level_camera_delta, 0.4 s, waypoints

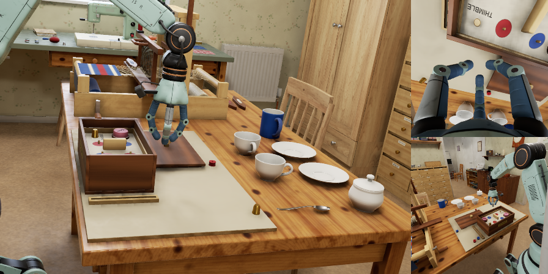R -58 392 1150, -5 100 -6, -8 6 100, 27, tips 0 -22 147, 19 11 147, -18 11 146. Base. Camera 524, 4 31 95, 99 -12 0

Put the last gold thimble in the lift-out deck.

R626538433487489493499i500500500m500500500 B500500500
